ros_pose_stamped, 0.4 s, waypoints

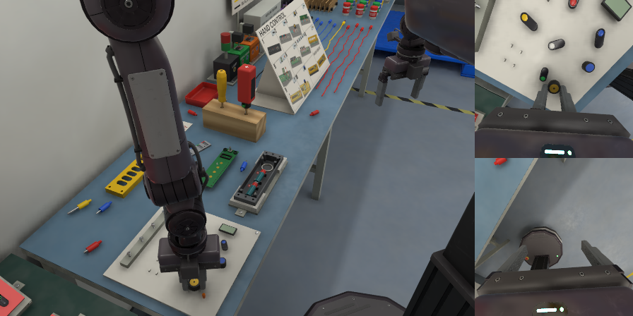R 403 -186 936, 0 0 -100, 0 -100 0, 110. L 103 490 805, 0 0 -100, -25 -97 0, 24. Base. Camera -353 550 1493, 74 -25 -63, -33 -94 -1
right_pose: {position: {x: 0.4028, y: -0.1858, z: 0.9364}, orientation: {x: 1.000, y: 0.000, z: -0.001, w: 0.000}}
right_gripper: {position: 0.1100}
left_pose: {position: {x: 0.1030, y: 0.4902, z: 0.8051}, orientation: {x: -0.992, y: 0.127, z: 0.000, w: 0.001}}
left_gripper: {position: 0.0237}
base: {forward: 0.0000, left: 0.0000, turn_left: 0.000}

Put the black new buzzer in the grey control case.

left_pose: {position: {x: 0.1040, y: 0.4891, z: 0.8501}, orientation: {x: -0.992, y: 0.127, z: 0.000, w: 0.001}}
left_gripper: {position: 0.0000}
